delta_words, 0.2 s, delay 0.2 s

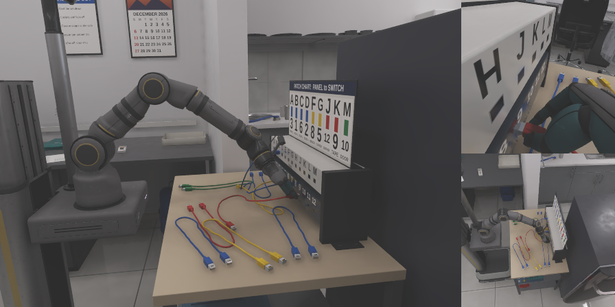R 175 327 841, 59 80 9, 2 9 -100, 2, tips 10 29 103, 13 49 106, 6 38 53. Base. Camera 394, -1 23 97, 100 3 0

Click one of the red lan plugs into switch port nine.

R right 11 away 5 tipaway 3 cw 3 close 2t509535480i509463474m500500500 B500500500
